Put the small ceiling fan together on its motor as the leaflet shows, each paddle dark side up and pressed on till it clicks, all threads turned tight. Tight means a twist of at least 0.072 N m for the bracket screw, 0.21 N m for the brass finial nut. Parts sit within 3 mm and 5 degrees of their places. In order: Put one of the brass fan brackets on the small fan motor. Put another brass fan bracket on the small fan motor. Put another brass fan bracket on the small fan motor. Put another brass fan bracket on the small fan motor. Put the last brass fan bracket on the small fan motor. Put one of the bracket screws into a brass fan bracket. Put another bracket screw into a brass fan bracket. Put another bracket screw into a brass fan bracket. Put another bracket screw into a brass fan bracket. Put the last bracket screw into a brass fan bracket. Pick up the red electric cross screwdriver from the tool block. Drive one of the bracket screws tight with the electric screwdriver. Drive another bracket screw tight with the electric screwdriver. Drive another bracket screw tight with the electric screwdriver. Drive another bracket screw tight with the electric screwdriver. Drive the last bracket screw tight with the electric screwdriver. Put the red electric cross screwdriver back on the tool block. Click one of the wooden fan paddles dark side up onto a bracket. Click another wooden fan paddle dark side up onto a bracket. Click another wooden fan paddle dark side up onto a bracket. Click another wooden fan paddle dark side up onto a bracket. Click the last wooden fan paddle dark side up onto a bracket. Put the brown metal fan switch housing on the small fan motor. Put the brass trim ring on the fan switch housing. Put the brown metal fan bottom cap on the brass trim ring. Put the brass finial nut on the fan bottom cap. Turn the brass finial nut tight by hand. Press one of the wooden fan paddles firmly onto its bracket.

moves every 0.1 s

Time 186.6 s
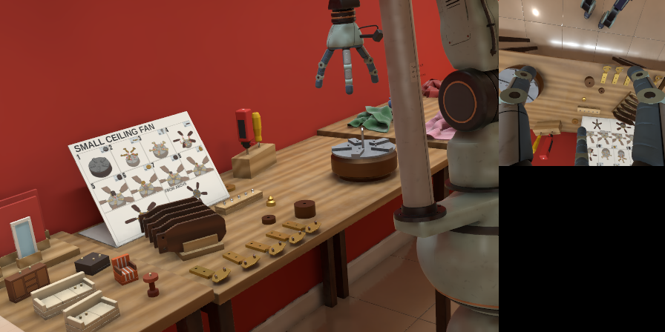C516 R554561627500600501408500460142t500418647i571541647m429541647e593468555

hold
R500496500
R500488501e500489500
R499481502501500500500e499479501
R499481503e499474502
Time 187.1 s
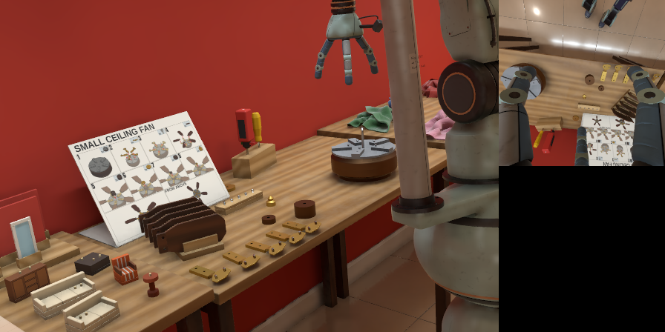C516 R554554627500600502408501460142t500418647i571541647m429541647e594463554

R499490501499500500500e498481503
R501497498
R502501496
hold
R500498499500500500500
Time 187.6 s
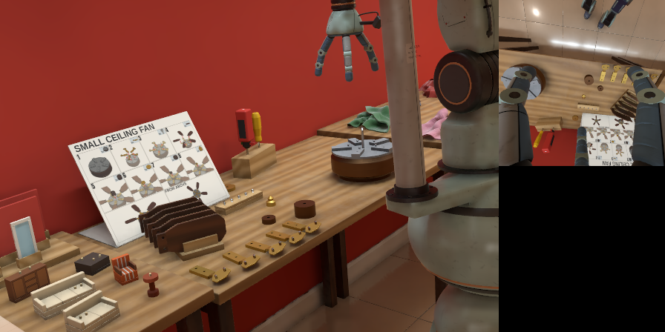C516 R555553626500600501408500460142t500418647i571541647m429541647e593458555

hold
hold
hold
hold
hold
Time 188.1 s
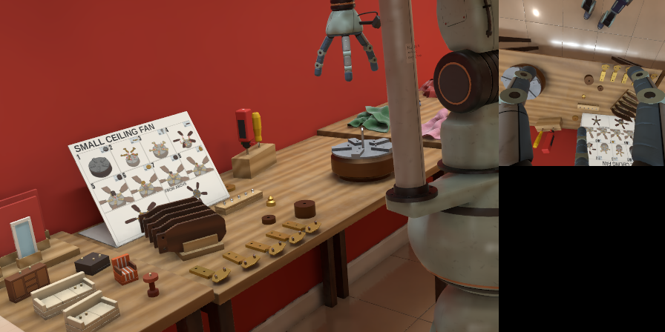C516 R554553627500600501408500460142t500418647i571541647m429541647e593458555

hold
hold
hold
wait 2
R492506501500499500500t500504500i496498500m504498500
R481514503500498500500t500512500i490494500m510494500
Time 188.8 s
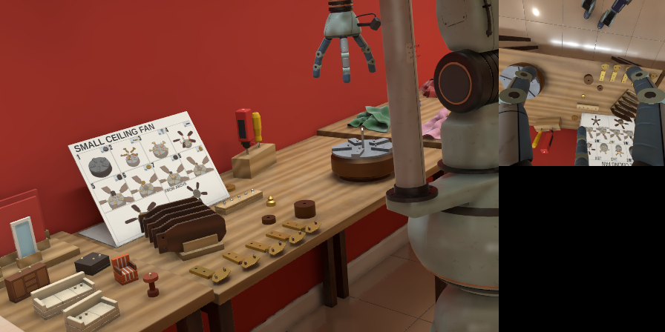C516 R552555627500600501409500459142t500421647i568539647m432539647e592459556

R469522504500497500500i490494500m510494500
R461528504500497500500t500510499i491495499m509495499
R455533502500496500500t500506500i491495500m509495500
R451535499500496500500t500505500i490495500m510495500
R449536495500496500500t500505500i490494500m510494500
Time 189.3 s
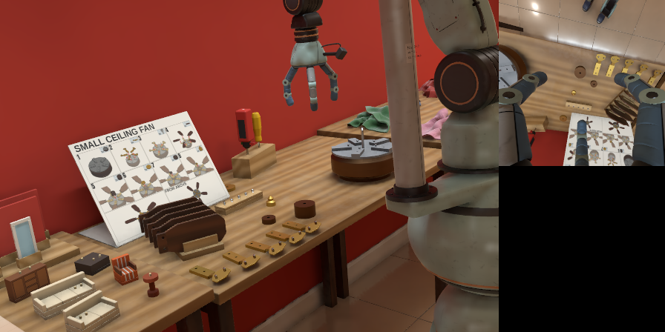C516 R528572628501600500412501453108t500435647i552530647m448530647e579465569

R449536492500495501500t500507500i490494500m510494500
R451535488500495501500t500508500i490494500m510494500
R451535485500496501500t500508500i490494499m510494499
R451535481500496501500t500508500i490494496m510494496
R452535478500495501500t500508500i490494491m510494491
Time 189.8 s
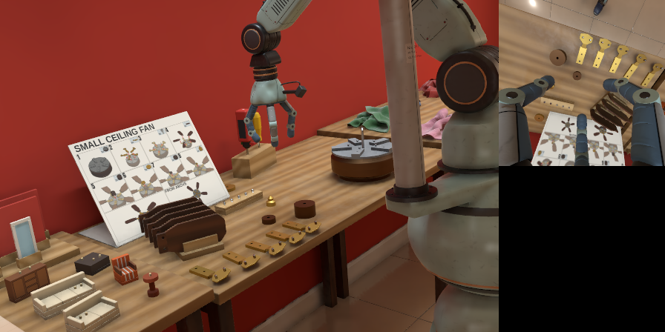C516 R501591619502600500416501445076t500447647i537521644m463521644e559477576

R455534474500495501500t500509500i489494488m511494488
R457533471501496501500t500511496i496498494m504498494
R458533469501496501500t500512492i497498494m503498494
R460534466500495501500t500512489i499499497m501499497
R463534463500495501500t500511492i496498498m504498498
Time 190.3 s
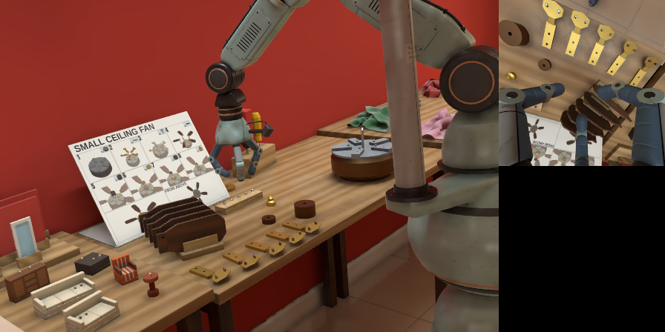C516 R478610602502600500422501438051t500465637i528516633m472516633e540490574

R465533460500495501500t500514496i485492492m515492492
R467533457500496501500t500499500i500501500m500501500
R470533456500496501500t500499498i501501500m499501500
R474532455499495501500t500495497i508504503m492504503
R476532454499495501500
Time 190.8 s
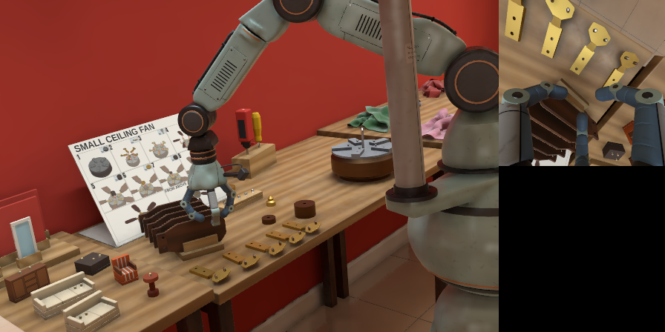C516 R462628578501600500427501431046t500468633i526515632m474515632e525505564

R480530455500496501500t500499499
R484528457500496501500
R489521466
R493515477500498501500
R496507488
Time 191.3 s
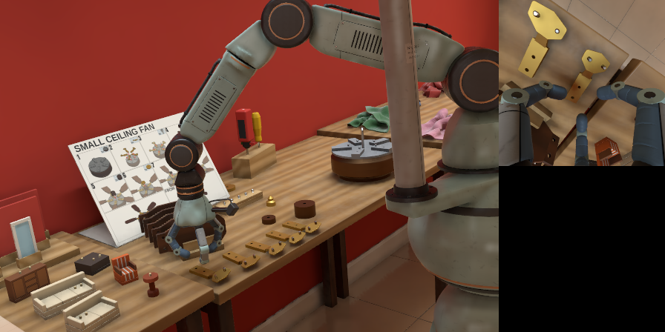C516 R455640560500600501431501427048t500468633i528516633m472516633e517515554

hold
R500500500
hold
hold
hold
R500505501
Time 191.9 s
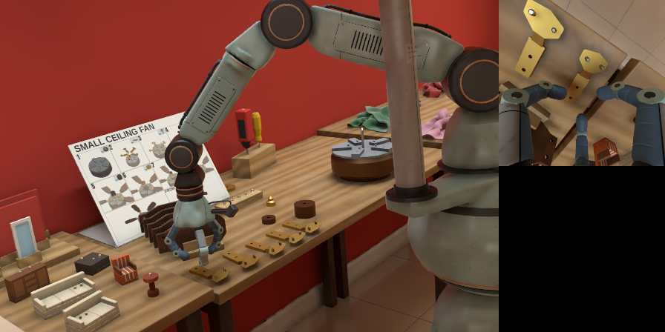C516 R455640560500600501431500427048t500468633i528516633m472516633e516515553

R499510501499500500500
R499515502
R499518502
R499518502500499500500
R499515502
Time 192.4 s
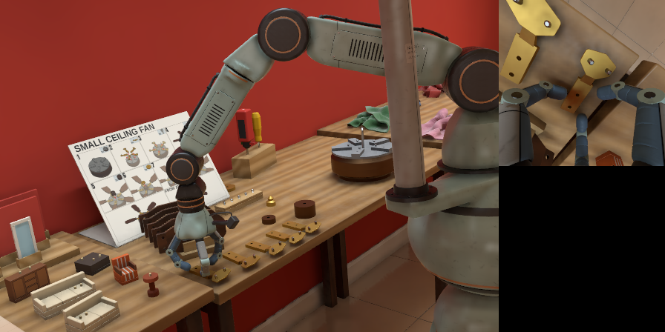C516 R455648560500600500432500427049t500468633i528516633m472516633e514522554

R500511501
R500507500
hold
hold
Rt500505500i496498500m504498501
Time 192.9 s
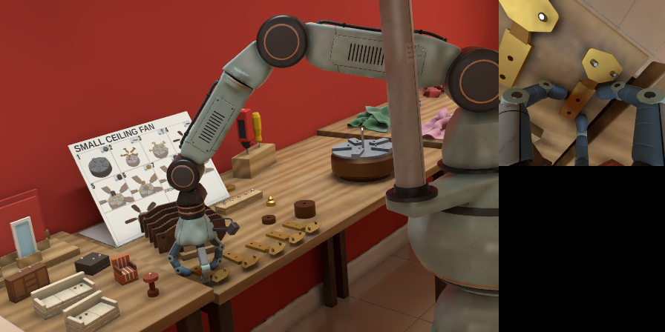C516 R454651561500600500432500427048t500468633i528516633m472516632e513525554

hold
Ri496498500m504498500
Rt500506500i496498500m504498500
Rt500506500i496498500m504498500
Rt500500499i496497500m504498500
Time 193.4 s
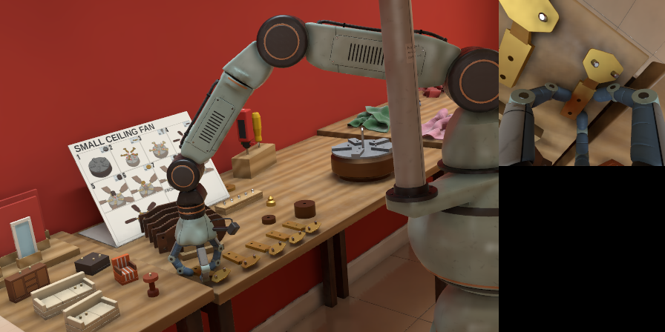C516 R455651561500600500432500427036t500475633i522514633m478514633e513524554

Ri500499500m500499500
Rt500502498i496497498m503497498
Rt500507497i493495496m507495496
Rt500510496i491494494m509494494
Ri493494495m507494495
Rt500510496i494493496m505494497
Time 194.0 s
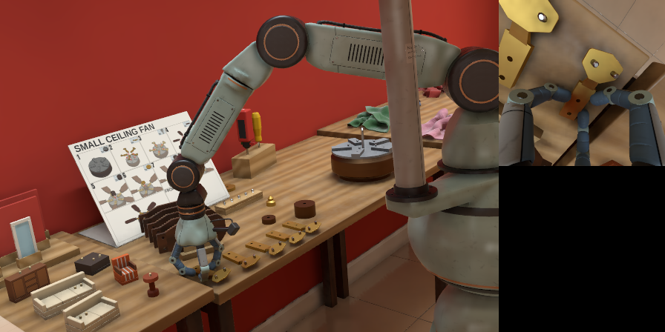C516 R455651561500600500432500427028t500475632i516512630m484512630e513525554

Ri497493498m503493498
Rt500509496
Ri497492497
R500500500
R500495501i498491497m502492497
R500489503500501500500
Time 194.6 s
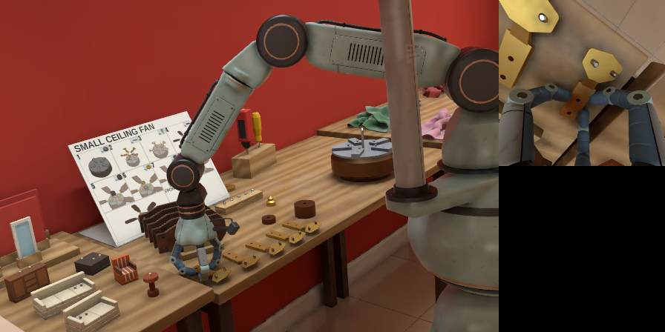C516 R455650561500600500432500427028t500475633i516512631m484512631e514524554

R501479509500502500500
R503470517500503500500i494494495m505494496
R505465528500506500500
R507462538500508499500
R509464545500509499500
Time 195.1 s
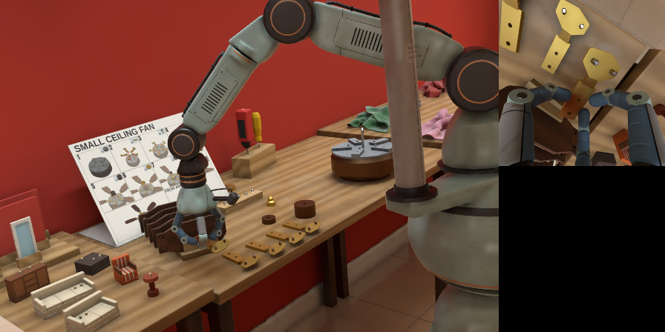C516 R457634573500600500426500433026t500474633i513512630m486512630e519512560

R511466549500510499500
R515469551500510499500
R517471553500511500500
R519473553500511500500i498494497
R521475553500511499500
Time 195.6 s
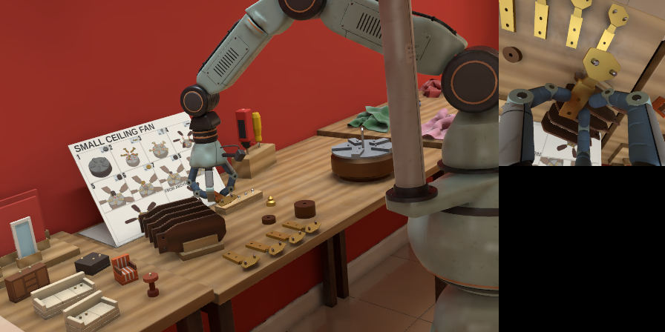C516 R465618601500600499414500449025t500475633i513512630m486512630e529503574

R524478553500511499500
R526479553500512499500
R529482552500512499500
R531484551501511500500
R534487550501511500500
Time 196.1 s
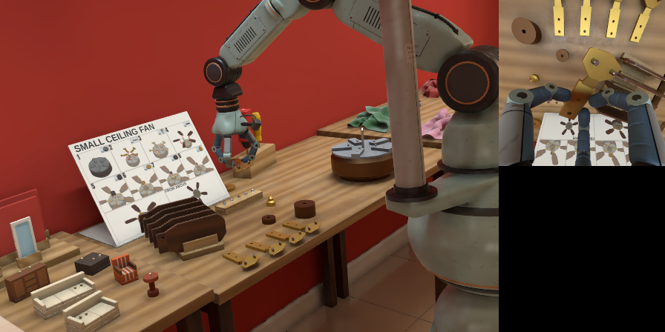C516 R480607630500600499405500469025t500475633i513512630m486512630e540500586

R536489549500512499500
R539491548500512499500
R540494545500511500500
R543496545501512500500
R546498544501512499500
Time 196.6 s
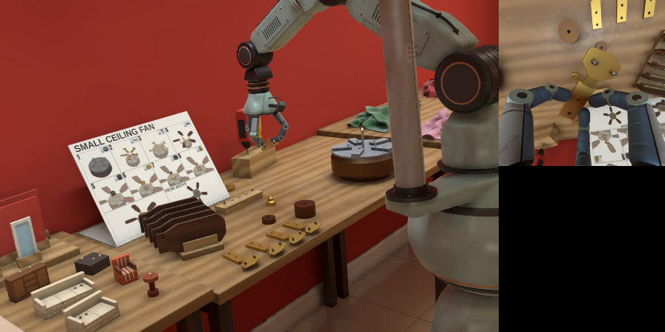C516 R501603656500600499400500491025t500475633i513512630m486512630e552500598

R547501541500511499500
R548504538500511500500i498493497m502493497
R549507536501512500500
R550508534501512500500
R552511532501511500500
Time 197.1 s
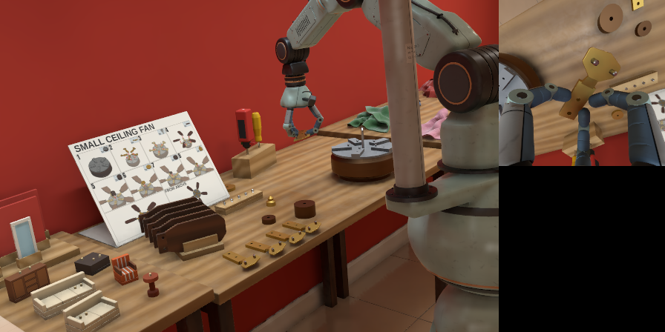C516 R528605677500600499401500513025t500474633i513512630m486512630e564503609

R553514530501511500500
R553517526501511499500
R553519524501511499500
R548522520501510500500
R543523517501508500500
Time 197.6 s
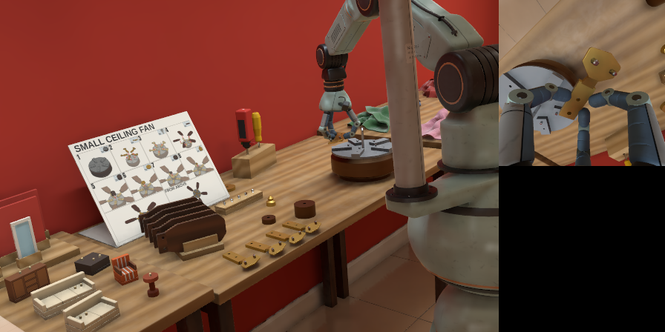C516 R556615691500600500406500533025t500475633i513512630m486512630e577510618

R533520512500506500500
R523515508500504500500t500510495i499492498
R511507504
R503503500501501499500
hold
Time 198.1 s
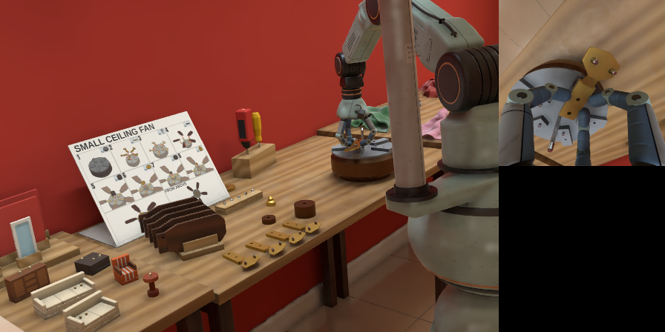C516 R567622695500600500408500539025t500474633i513512630m486512630e582514622

hold
hold
hold
Ri499492497m501492498
hold
hold
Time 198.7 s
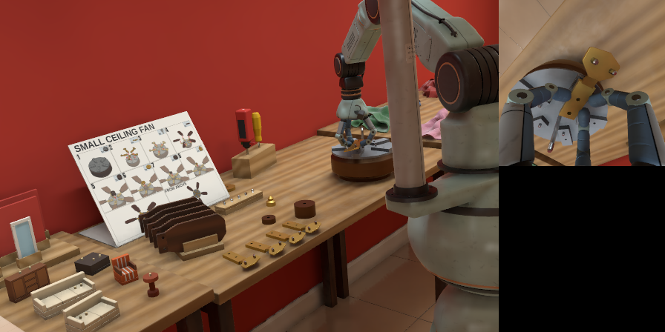C516 R567622695500600501408500539025t500474633i513512630m486512630e582514622

R501500500498500502500t500509495i497494496m503494496
R501502501496500504500
R501504502495501506500
R502504502495501507500
R502504501497500505500
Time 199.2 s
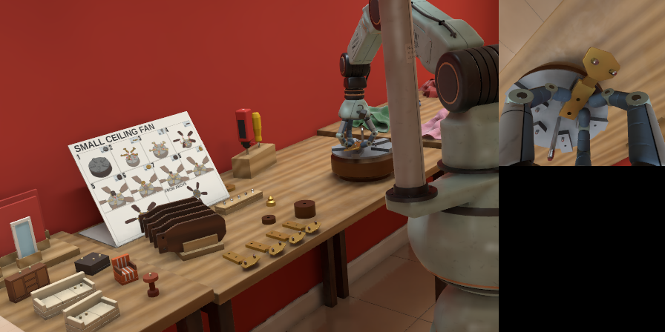C516 R568623696492600494409496540025t500475633i513512630m487512629e585519624

R500504501
R500504500
R500504499501500500500
R500505500
R500505500501500500500
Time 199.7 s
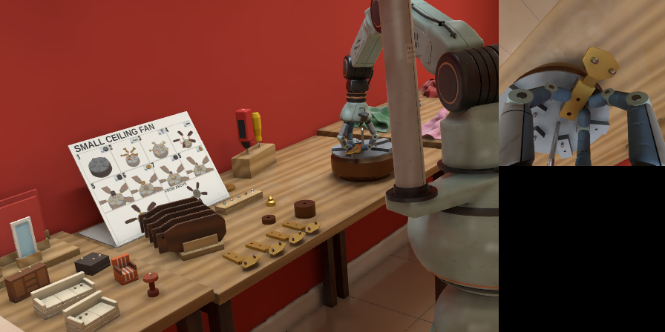C516 R568626696491599494409494540025t500474633i513512630m487512629e586520625

R500504500501500500500i498494497m501494498
hold
hold
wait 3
Rt500505498i499497499m501497499
Rt500500499i499500500m501500500
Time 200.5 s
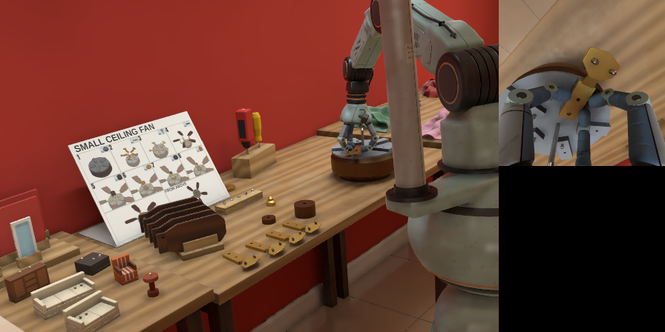C516 R568626696491599495409494540025t500474632i513512630m487512629e585520625

Rt500498500i502501500m498501500
Rt500495500i504502500m496502500
Rt500495500i509503501m492503501
Rt500497500i509502502m491502502
Rt500501500i507501502m493501502
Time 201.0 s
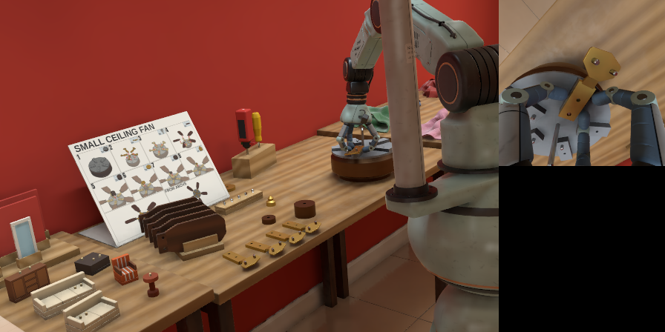C516 R568627696491599495409494540037t500469632i520515630m481515630e585520625

Ri505500502m495500503
hold
hold
R500494500t500497501i504502501m496501501
R499488500
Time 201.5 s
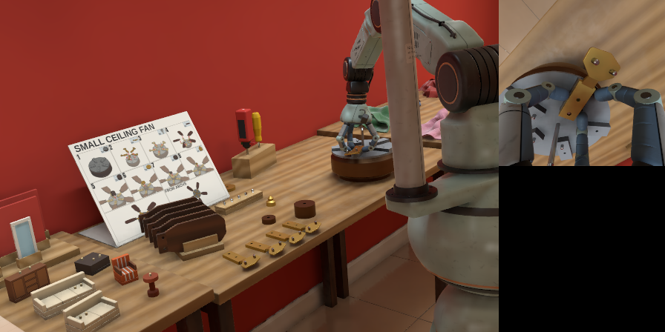C516 R568626696491599495409493540042t500470632i525515632m475515633e585520625

R495482498
R488479495500498499500i502500500
R475478490500496499500i501500500
R463482485500495499500
R453489480500493498500
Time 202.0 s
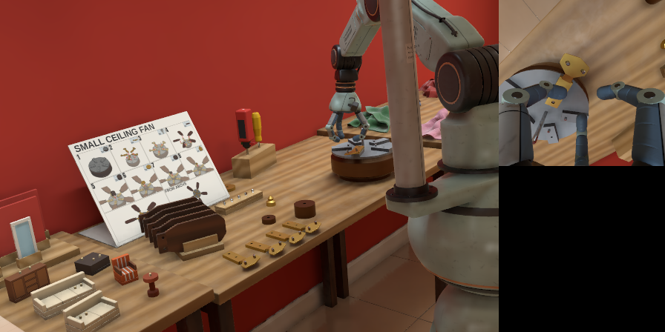C516 R557615692492600495407494536048t500468633i528516633m472516633e580512620

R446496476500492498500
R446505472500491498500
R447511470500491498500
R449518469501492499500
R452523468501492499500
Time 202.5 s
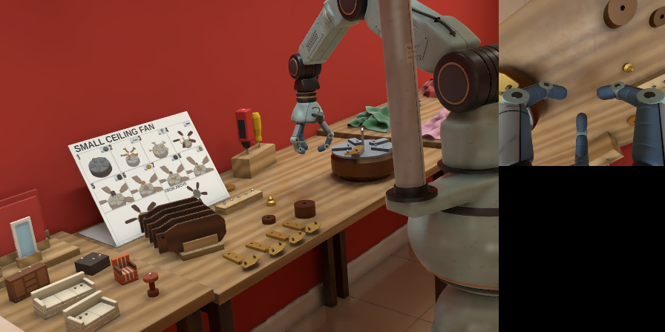C516 R528619676497600495402498520048t500468633i528516633m472516633e564510613

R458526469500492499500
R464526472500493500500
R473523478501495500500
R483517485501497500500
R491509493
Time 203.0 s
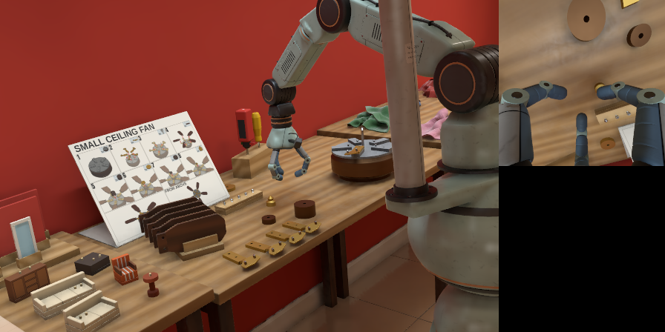C516 R511631663499600496400499509048t500468633i528516633m472516633e552516609

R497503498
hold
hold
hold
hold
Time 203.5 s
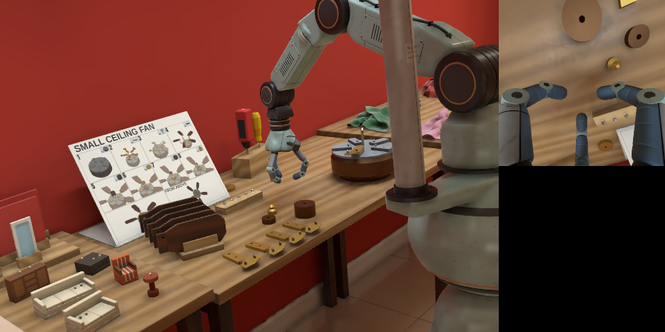C516 R510632662499600496400499509048t500468633i528516633m472516633e551516609

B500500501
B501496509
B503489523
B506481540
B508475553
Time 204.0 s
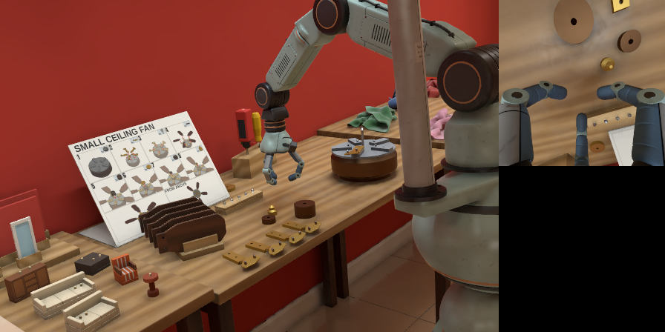C516 R506632659499600496400499502048t500468633i528516633m472516633e550516608

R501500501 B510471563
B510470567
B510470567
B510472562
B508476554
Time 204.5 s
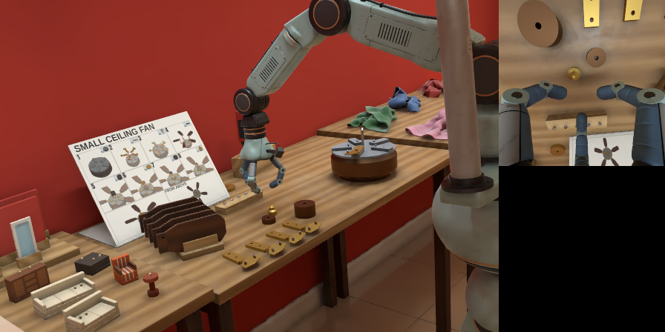C516 R492632644500600496402499478048t500468633i528516633m472516633e547516606

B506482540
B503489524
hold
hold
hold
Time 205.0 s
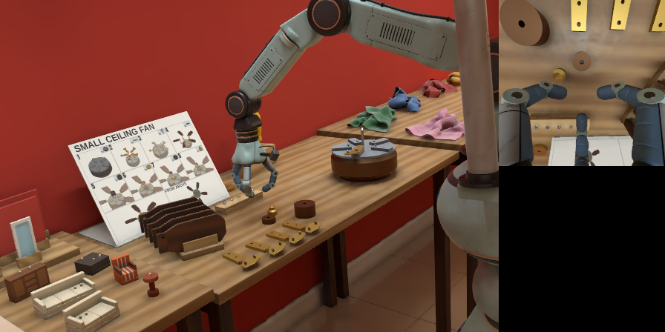C516 R488632639500600496405499470048t500468633i528516633m472516633e546516605

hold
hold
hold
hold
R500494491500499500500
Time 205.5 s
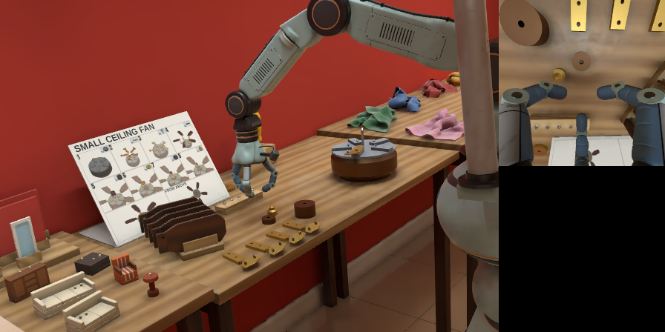C516 R487632639500600496405499470048t500468633i528516633m472516633e546516605

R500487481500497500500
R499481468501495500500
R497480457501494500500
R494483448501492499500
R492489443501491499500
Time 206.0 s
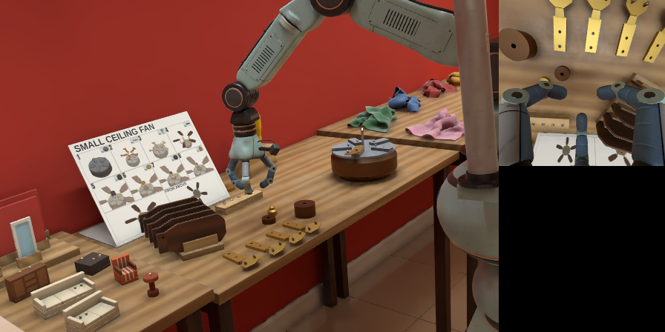C516 R486623620500600497408499461048t500468633i528516633m472516633e546504594

R489497441501490500500
R487506442500490500500
R485516443500491500500
R484523447501491500500
R484528454500491501500
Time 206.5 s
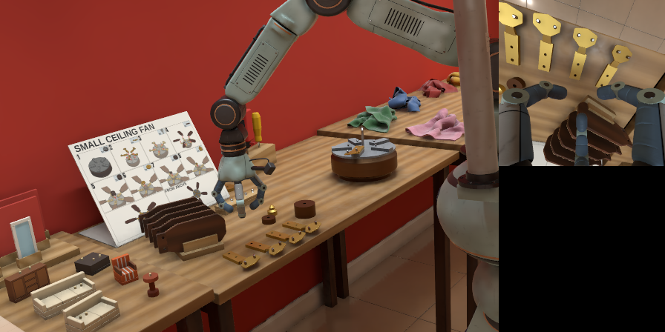C516 R479628588501600500417501445048t500468633i528516633m472516633e540505577

R484530461500493501500
R487526472500495501500
R491519482500497501500
R495510491
hold
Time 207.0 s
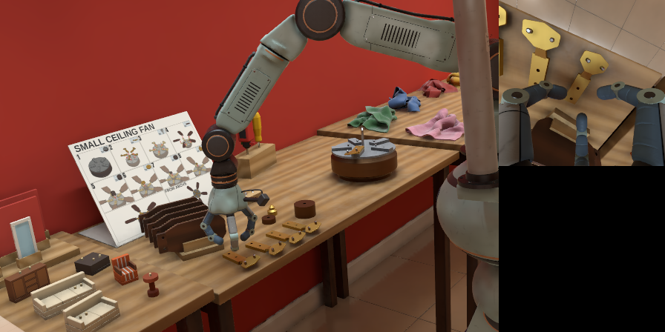C516 R473640574500600500421500438048t500468633i528516633m472516633e534515570

hold
hold
hold
R499504501500499500500
R499510502
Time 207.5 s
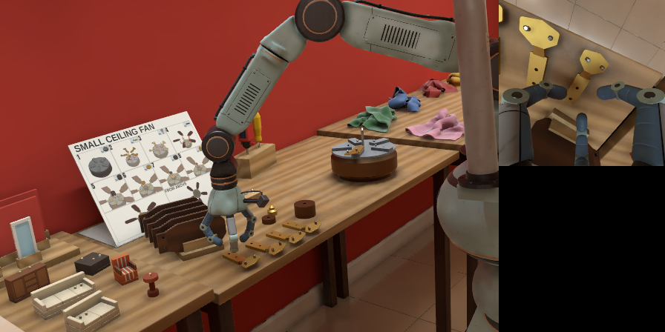C516 R473641575500600500422500437048t500468633i528516633m472516633e534515570

R499515502
R498517502
R498518502
R499516502
R500511501
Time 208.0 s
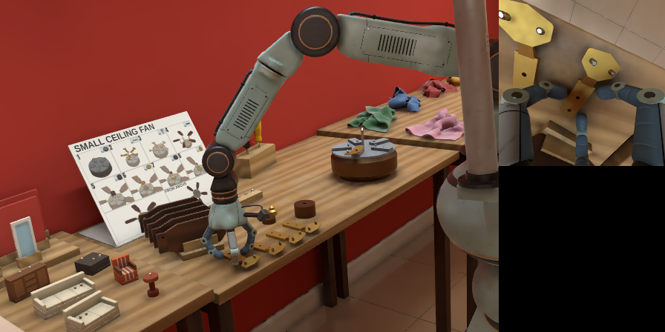C516 R472650576500600500422500437048t500468633i528516633m472516633e531523571

R500506500500499500500
R500503500
hold
Rm499501500
hold
Rt500504500i496497500m504498500
hold
Ri496497500
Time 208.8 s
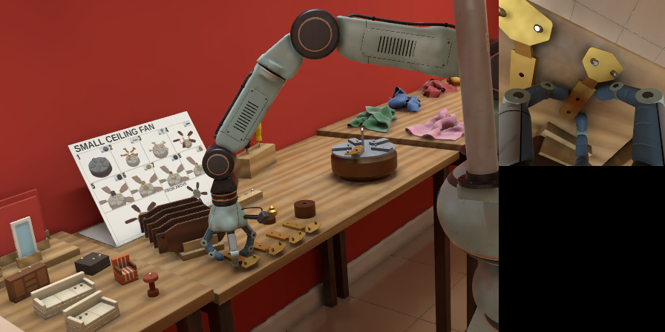C516 R472651576500600500423500437043t500471633i526514633m475514632e531524571

Rt500505500i495498500m504498500
Rt500506500i495498500m504498500
Rt500503500i496498500m504498500
Rt500499500i501500500m504497500
Rt500501499i498498499m502498499
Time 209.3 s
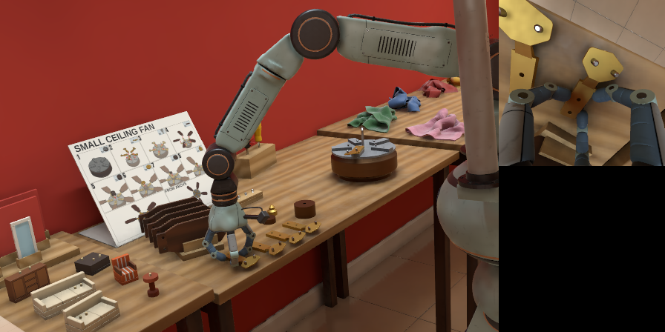C516 R472651576500600500423500437034t500473633i521513633m480513633e531524571

Rt500504497i494496496m505496497
Rt500508496i490493494m508495495
Rt500509496i490493494m508494494
Rt500510496i493493496m507493495
Ri496493497m504493497
Ri497492498
